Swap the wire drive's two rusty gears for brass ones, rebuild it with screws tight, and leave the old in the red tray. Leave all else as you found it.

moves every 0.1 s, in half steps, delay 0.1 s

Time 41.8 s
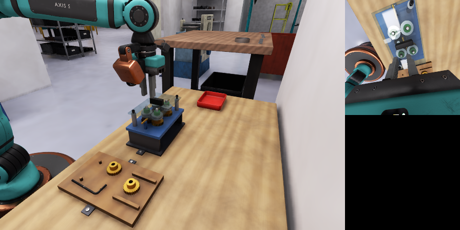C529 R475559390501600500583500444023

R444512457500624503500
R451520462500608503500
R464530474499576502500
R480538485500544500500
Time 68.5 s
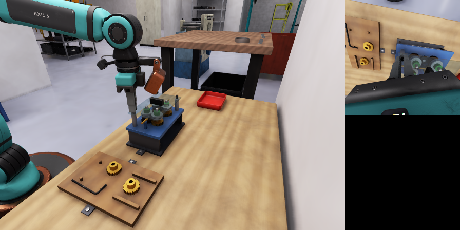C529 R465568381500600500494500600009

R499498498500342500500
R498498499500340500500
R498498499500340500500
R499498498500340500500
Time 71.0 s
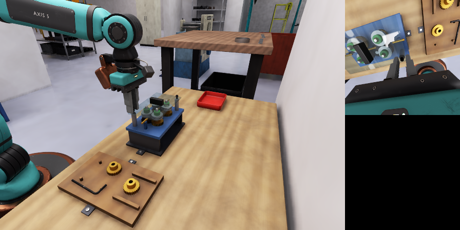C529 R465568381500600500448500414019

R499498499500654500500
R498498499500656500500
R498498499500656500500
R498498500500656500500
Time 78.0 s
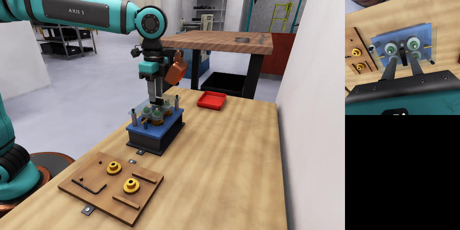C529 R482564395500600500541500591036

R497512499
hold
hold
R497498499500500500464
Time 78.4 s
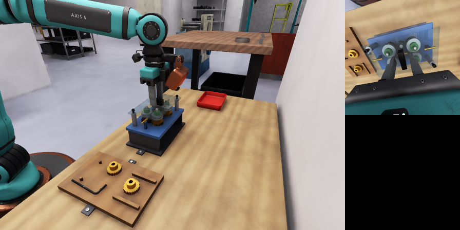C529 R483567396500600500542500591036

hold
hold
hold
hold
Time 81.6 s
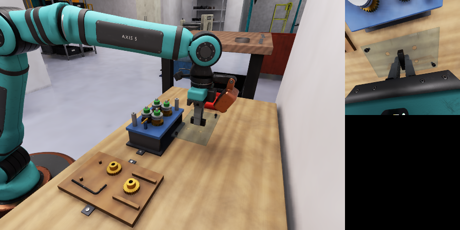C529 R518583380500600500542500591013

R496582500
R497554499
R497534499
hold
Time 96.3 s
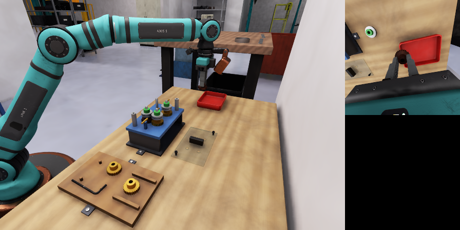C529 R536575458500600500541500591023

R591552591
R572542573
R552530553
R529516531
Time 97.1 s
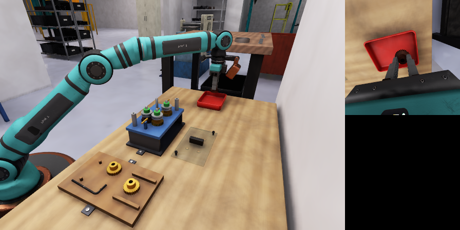C529 R551584473500600500541500591023

hold
R497510497
R497528497
R497550497
R497564499
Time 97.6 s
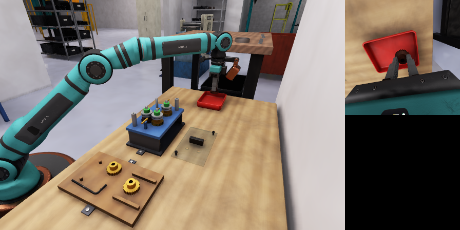C529 R551586473500600500541500591023

R497558499
R497542499
R497522499
hold
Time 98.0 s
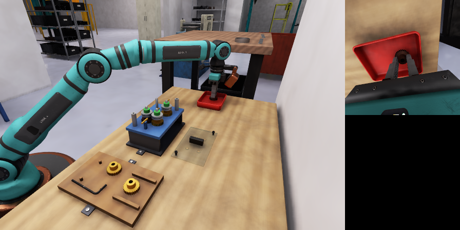C529 R551596473500600500541500591023

hold
hold
R497498499500500500513
hold
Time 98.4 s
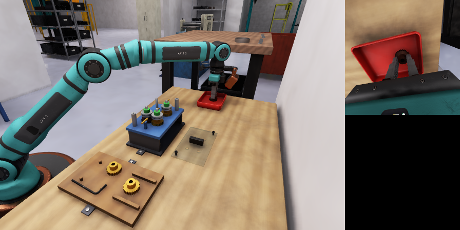C529 R551596473500600500541500591035

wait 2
R497494499
R497482499
R497464497
R491440491
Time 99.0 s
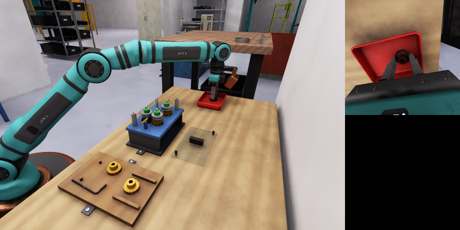C529 R551596473500600500541500591036

R482422480
R463414451
R441416423
R425424402
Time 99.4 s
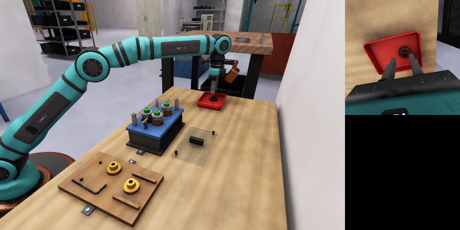C529 R549587470500600500541500591036

R414430392
R412436388
R412438386
R411436384
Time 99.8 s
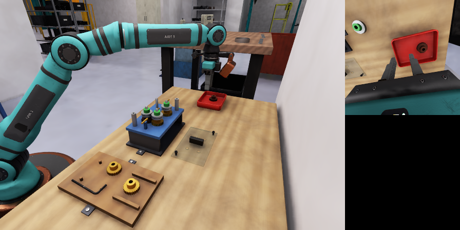C529 R537576455500600500541500591036

R411438384
R408442383
R407448382498500501503
R406458380
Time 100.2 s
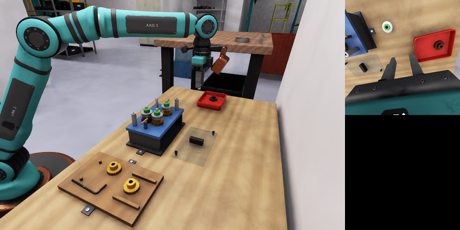C529 R524567437501600501541499591036

R406466378
R406476378
R405484376
R405492376
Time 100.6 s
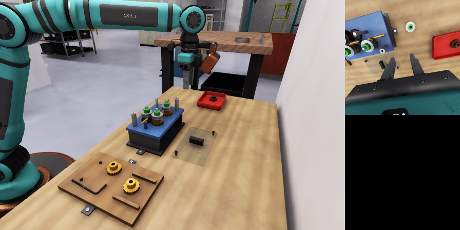C529 R508561416500600500541500591039

R404494374
R403496377
R402496375
R402496375
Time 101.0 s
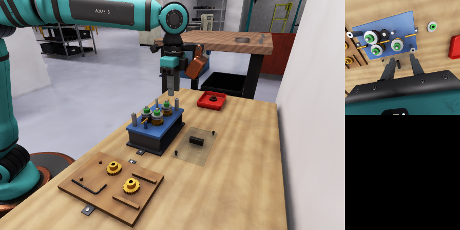C529 R496561400500600500541500591039

R404498374
R405498376
R405502376
R404512379
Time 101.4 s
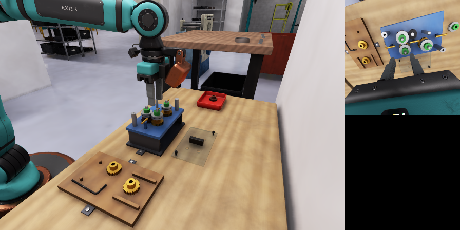C529 R480561378500600500541500591039

R407528382
R412550386
R417568395
R427584406
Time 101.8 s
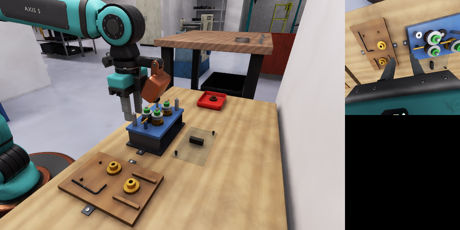C529 R466566360500600500541500591039

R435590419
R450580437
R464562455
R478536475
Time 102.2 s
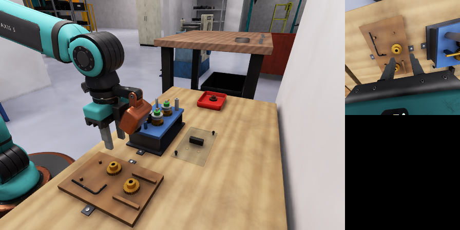C529 R457578349500600500541500591039

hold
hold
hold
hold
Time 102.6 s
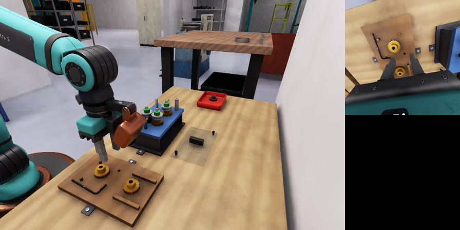C529 R455582345500600500541500591039

R507498492
R516498482
R536498464
R553498448
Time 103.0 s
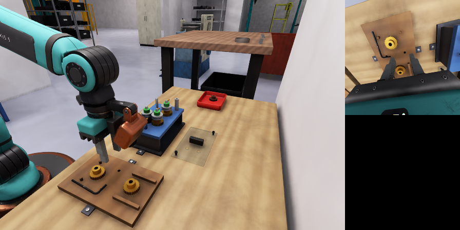C529 R457582343500600500541500591039

R567498435
R572498430
R560498442
R544498456
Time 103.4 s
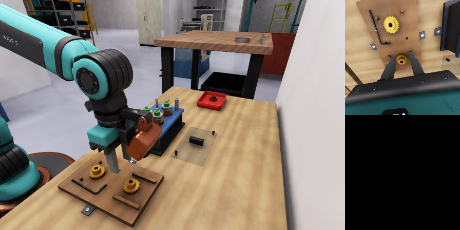C529 R466582334500600500541500591039

R524498476
hold
hold
hold
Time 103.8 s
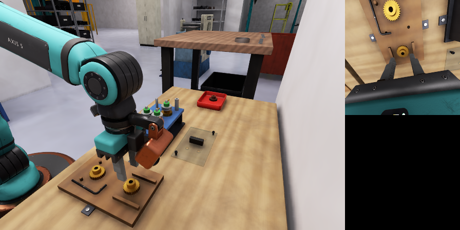C529 R470583330500600500541500591039

R500498500
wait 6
R499508503
R499522503
R499540503
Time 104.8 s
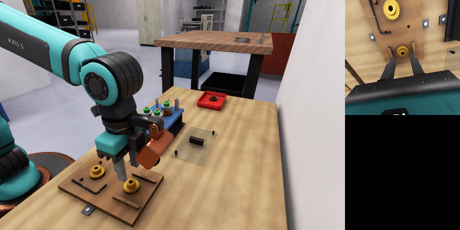C529 R471583330500600500541500591039

R498554501
R498552501
R498544501
R498526501
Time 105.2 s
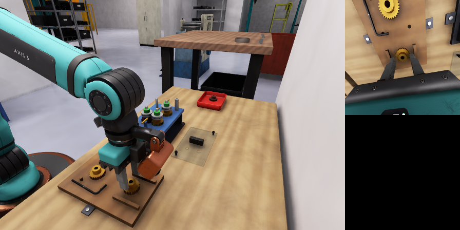C529 R471592330500600500541500591039

hold
hold
R498500501
R498498501500502500495
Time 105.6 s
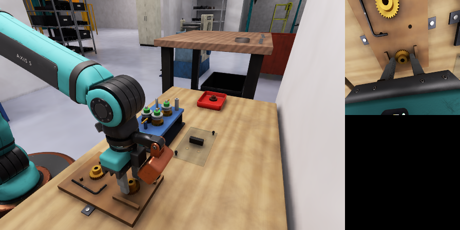C529 R471594330500600500541500591039

hold
R498498501500500500495
hold
R498498501500500500495
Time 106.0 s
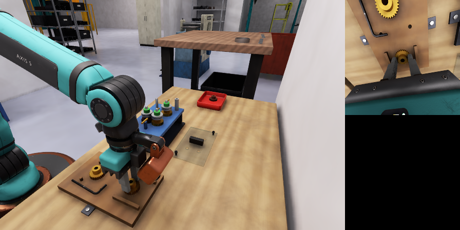C529 R471594330500600500542500591029

hold
R498498501500500500495
hold
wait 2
R499484503500500500495
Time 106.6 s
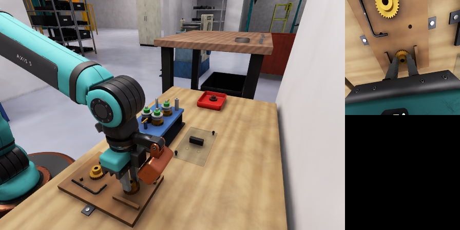C529 R471594330500600500541500591023

R499468503
R500438509
R502412519
R506394541
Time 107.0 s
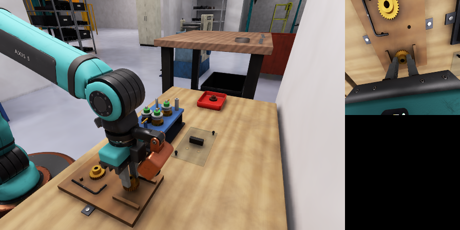C529 R471589331500600500541500591023

R507388565
R511390583
R512394595
R513402606
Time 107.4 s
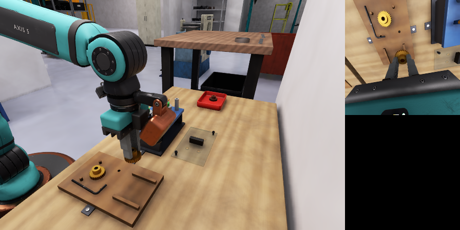C529 R472573340500600500541500591023

R515412616
R517428624
R517444630
R518462637
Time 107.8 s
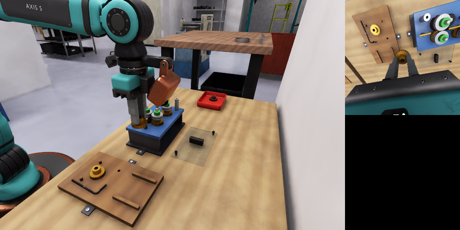C529 R475560358500600499541501591023

R518478641
R519488643
R519494643
R519498643
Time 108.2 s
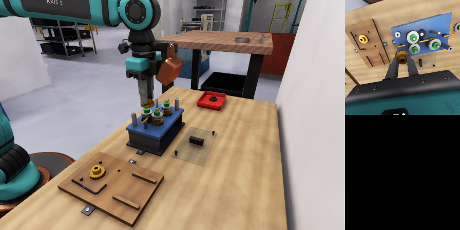C529 R478556379500600499541501591023

R517502639
R514510623
R512520600
R507528565
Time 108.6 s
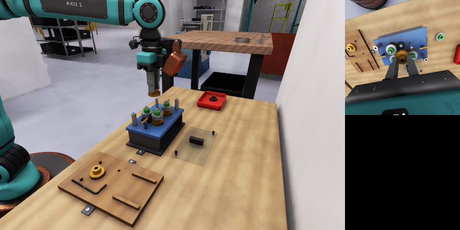C529 R481557400500600499541501591023

R502532534
R499524513
hold
hold
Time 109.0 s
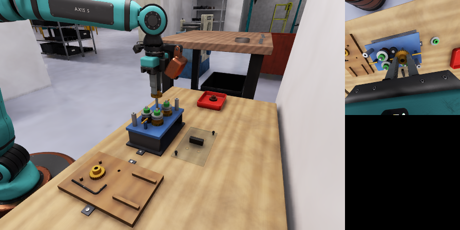C529 R482562406500600500541500591023

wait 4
R497496497
hold
hold
R498498496
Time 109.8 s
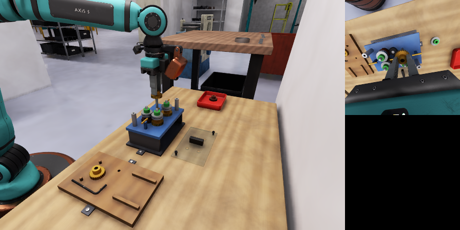C529 R482563406500600500541500591023

R498502496
R498508496
R497512499
R497512499
R497512499
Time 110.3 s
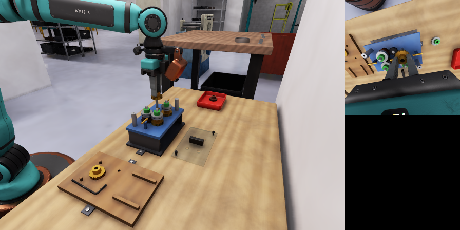C529 R482564406500600500541500591023

R497512499
R499514498
R499514498
R499514498
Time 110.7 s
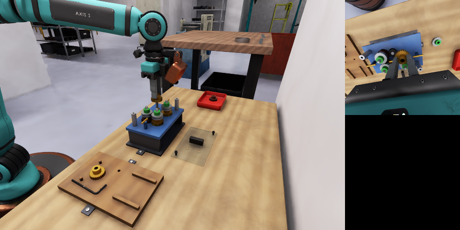C529 R482567406500600500541500591023

R497512499
R497514499
R497512499
R499514498
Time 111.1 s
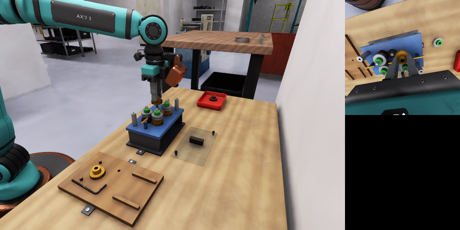C529 R482569406500600500541500591023

R499512498
R499512498
R499512498
R499514498
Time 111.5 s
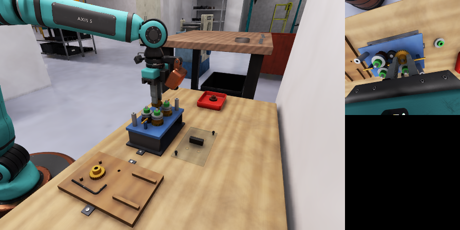C529 R482571406500600500541500591023

R499514498
R499514498
R499512498
R499512498
